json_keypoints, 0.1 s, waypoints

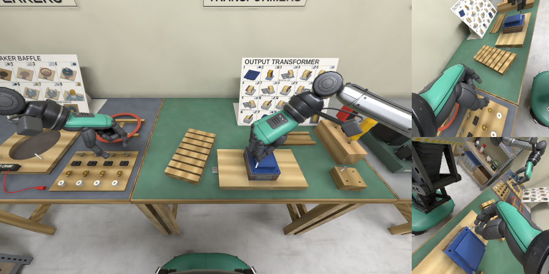R 384 -162 155, 1 0 -100, -26 97 0, 1, tips 15 39 125, 24 55 125, 6 54 125, -9 40 63, -22 39 57. L 402 264 165, -12 -12 -99, -71 70 1, 26, tips 15 -18 125, 15 -75 126, 6 -43 74, -10 -40 66, -22 -39 60. Base. Head 0 42. Camera 121 0 516, 68 0 -73, 0 -100 0
{"right": {"points": [382.7, -161.4, 274.6, 386.2, -171.5, 154.6, 381.0, -151.6, 154.6], "thumb": [14.7, 39.1, 124.6], "index": [24.1, 54.8, 125.0], "middle": [6.2, 54.5, 125.4], "ring": [-9.5, 40.2, 63.2], "little": [-21.5, 39.5, 57.4]}, "left": {"points": [416.3, 278.0, 283.7, 385.2, 280.3, 165.6, 417.8, 248.0, 165.3], "thumb": [15.5, -18.3, 124.5], "index": [15.2, -75.2, 125.7], "middle": [6.0, -43.2, 74.0], "ring": [-9.7, -40.0, 65.7], "little": [-21.5, -38.8, 59.6]}, "base": [0.0, 0.0, 0.000], "head": [-0.003, 0.733]}

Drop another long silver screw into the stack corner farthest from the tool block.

{"right": {"points": [383.0, -162.1, 269.9, 385.4, -172.0, 149.9, 380.1, -152.0, 150.0], "thumb": [14.8, 41.1, 124.5], "index": [23.2, 54.3, 124.8], "middle": [6.1, 53.5, 125.0], "ring": [-9.5, 40.5, 64.5], "little": [-21.4, 39.5, 57.3]}, "left": {"points": [416.3, 278.2, 283.7, 384.8, 280.6, 165.6, 418.2, 247.8, 165.3], "thumb": [15.4, -18.5, 124.5], "index": [15.4, -75.5, 125.7], "middle": [5.8, -43.0, 73.9], "little": [-21.4, -38.8, 59.6]}, "base": [0.0, 0.5, 0.000], "head": [-0.016, 0.729]}
